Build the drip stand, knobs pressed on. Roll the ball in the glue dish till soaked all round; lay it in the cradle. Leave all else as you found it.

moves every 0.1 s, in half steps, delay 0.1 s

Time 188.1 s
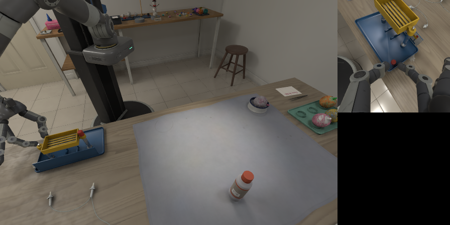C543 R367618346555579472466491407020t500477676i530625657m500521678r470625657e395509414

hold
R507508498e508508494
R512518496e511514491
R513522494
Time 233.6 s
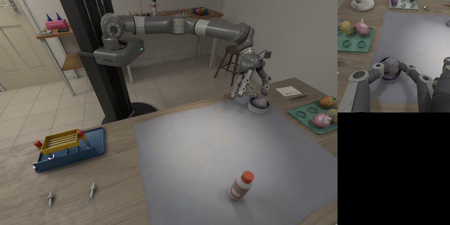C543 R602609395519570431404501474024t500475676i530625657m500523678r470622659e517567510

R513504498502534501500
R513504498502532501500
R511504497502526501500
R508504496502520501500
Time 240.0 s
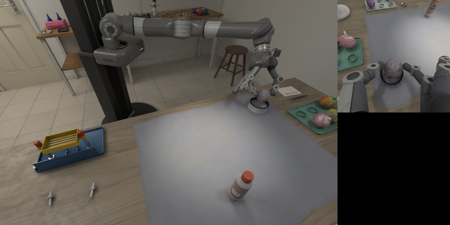C543 R604606393499571429400500502050t500462676i530619662m500535678r470619662e519564489

R465492491500502500500i500503497r500503497
R447488487
R432484484500502500500i500505496r500505496e494512561
R418482479500504500500
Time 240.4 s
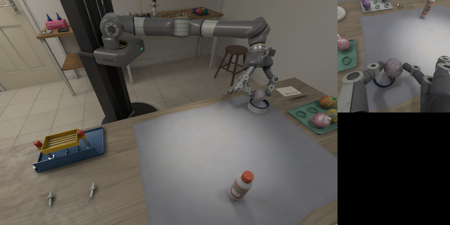C543 R593604390499571430400501502050t500462676i530618663m500535678r470618663e518566500

R411482477
R409482476499504502500i500503497r500503497
R408480478499506502500
R408480478
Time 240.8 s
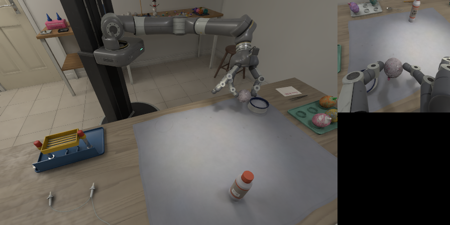C543 R573600385497571430400501505050t500462676i530620661m500535678r470620661e516564511

R409480476499504502500e493492527
R409480476499506502500
R411482477
R411482477500504500500
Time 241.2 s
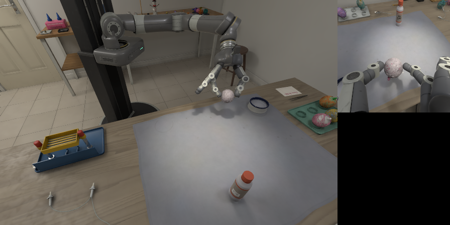C543 R553595379495571429400500507049t500462676i530619662m500535678r470619662e515561517

R409480476500504500500
R409482476499506502500
R409480476
R411480477500504500500e500474494
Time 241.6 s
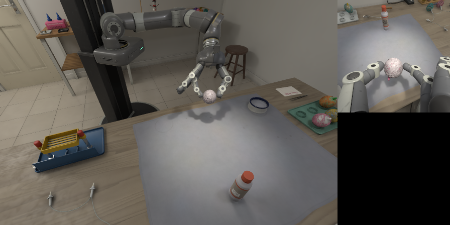C543 R533591374493570429400500510049t500462676i530619662m500535678r470619662e515555518

R409480476500504500500e501478490
R409480476500504500500
R409480476500504500500
R408484478499504502500
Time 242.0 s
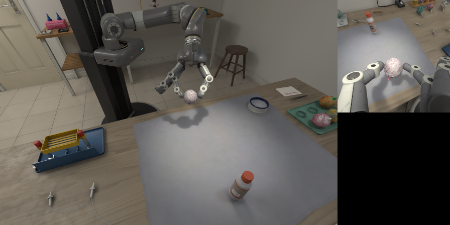C543 R515587370492571430401501512049t500462676i530619662m500535678r470619662e515550517

R409482476499504502500
R409480476500506500500
R409480476
R411482477500504500500
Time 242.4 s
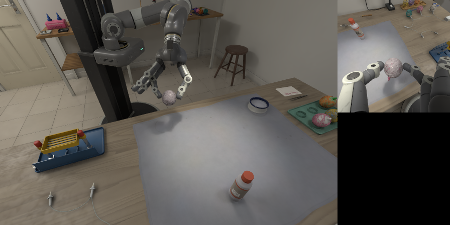C543 R492583364490571430401501515049t500462676i530619662m500535678r470619662e515538510

R408482478e499464460
R409482476499504502500e498468455
R409486476499506502500
R409490476
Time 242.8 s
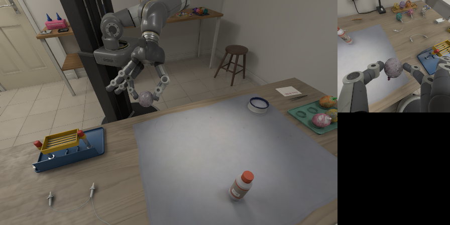C543 R472579359487571430402500518049t500462676i530619662m500535678r470619662e514529500

R409492476500504500500
R406498477500504500500
R406502477500504500500
R406508477500504500500e485474430
